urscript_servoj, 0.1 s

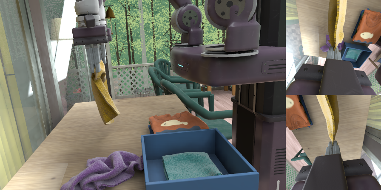R joints -1 23 -1 120 0 39 -89, 407 -182 290, -2 0 -100, 100 -1 -2, 4. L joints -25 32 -9 115 0 42 -66, 407 31 289, -1 1 -100, -100 1 1, 4. Torso joints 800. Base. Camera 307 716 373, -5 -96 -26, -99 8 -8
servoj([-0.0171, 0.4092, -0.0243, 2.0871, 0.0058, 0.6879, -1.5531]) # right
rq_move(243) # right
servoj([-0.4290, 0.5554, -0.1522, 2.0113, -0.0069, 0.7408, -1.1438]) # left
rq_move(243) # left
set_torso([0.800])
set_base([0.000, 0.000, 0.0000])

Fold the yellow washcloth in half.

servoj([-0.0170, 0.4084, -0.0242, 2.0881, 0.0059, 0.6863, -1.5505]) # right
rq_move(255) # right
servoj([-0.4281, 0.5547, -0.1528, 2.0107, -0.0067, 0.7434, -1.1449]) # left
rq_move(237) # left
